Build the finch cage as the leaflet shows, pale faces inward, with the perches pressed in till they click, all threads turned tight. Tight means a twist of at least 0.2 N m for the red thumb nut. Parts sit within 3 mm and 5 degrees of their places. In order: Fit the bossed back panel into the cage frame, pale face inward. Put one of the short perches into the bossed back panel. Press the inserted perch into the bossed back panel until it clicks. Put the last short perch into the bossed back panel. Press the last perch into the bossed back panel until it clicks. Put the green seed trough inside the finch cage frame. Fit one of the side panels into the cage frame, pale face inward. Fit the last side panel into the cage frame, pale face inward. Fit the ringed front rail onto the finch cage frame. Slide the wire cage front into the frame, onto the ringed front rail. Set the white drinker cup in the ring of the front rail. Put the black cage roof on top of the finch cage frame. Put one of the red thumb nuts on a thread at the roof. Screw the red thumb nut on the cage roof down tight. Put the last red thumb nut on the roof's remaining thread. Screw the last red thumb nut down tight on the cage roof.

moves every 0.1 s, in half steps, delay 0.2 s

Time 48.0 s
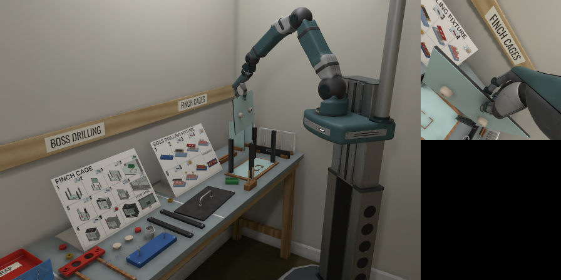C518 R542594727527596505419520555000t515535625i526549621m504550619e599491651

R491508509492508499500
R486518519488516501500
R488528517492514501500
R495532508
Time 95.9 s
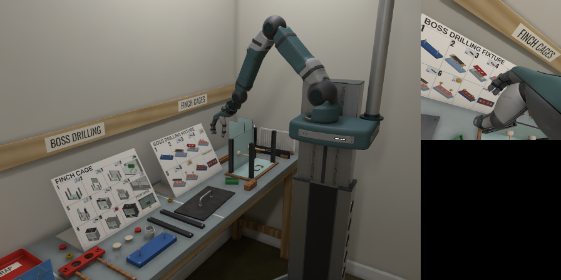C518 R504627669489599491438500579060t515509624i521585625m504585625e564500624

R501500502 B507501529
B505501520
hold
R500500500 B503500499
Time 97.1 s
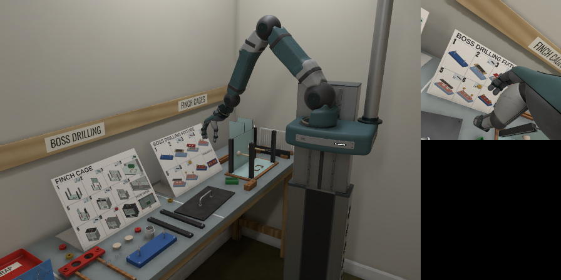C518 R496627653489599491438500578060t515509624i521585625m504585625e556500608

B548495415
B550495412
B551494414
B551494415
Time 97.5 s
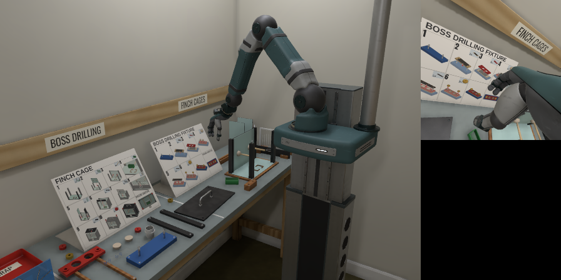C518 R503627661487599494457500590060t515509624i521585625m504585625e551500604

B550495419
B548495425
B545495430
B541496436
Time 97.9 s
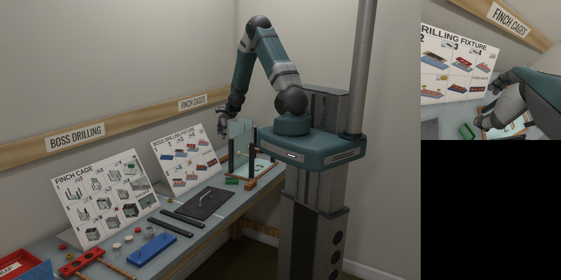C518 R512627668486599497480500598060t515509624i521585625m504585625e545500600

B536496447
B530497454
R500500500 B524497464
B518498474
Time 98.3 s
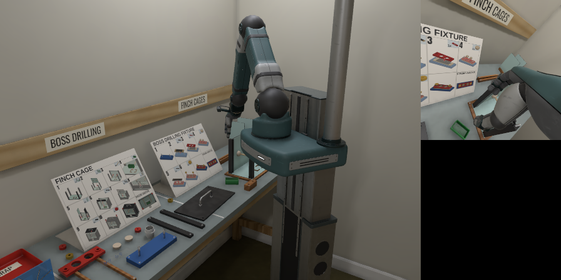C518 R520627671486599500500500600060t515509624i521585625m504585625e539500598

B512498484
R500500500 B505498492
hold
hold
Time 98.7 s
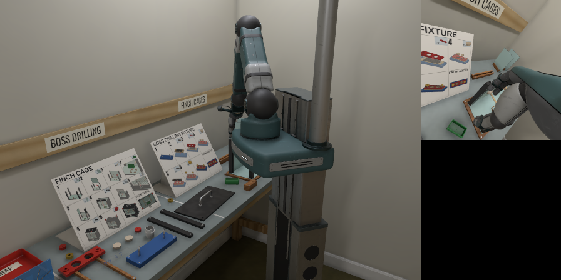C518 R522627672486599501509500600060t515509624i521585625m504585625e535500598

hold
hold
hold
hold
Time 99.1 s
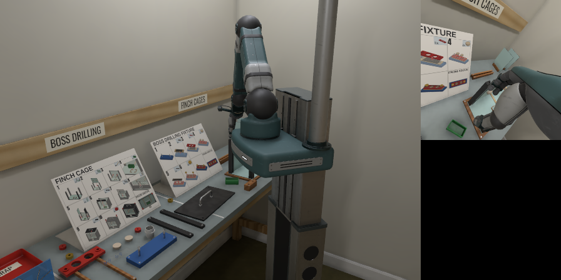C518 R523627672486599501509500600060t515509624i521585625m504585625e535500598

hold
hold
hold
R503526480 B500500500
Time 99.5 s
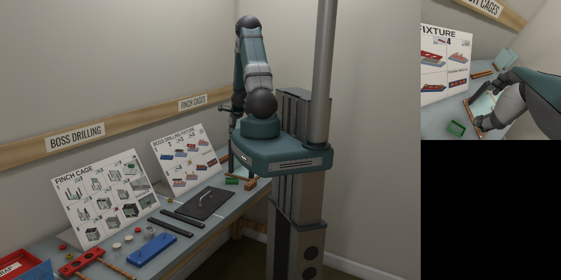C518 R523627672486599501509500600060t515509624i521585625m504585625e535500598

R505552460
R504572450
R505580448500498498500
R504590452
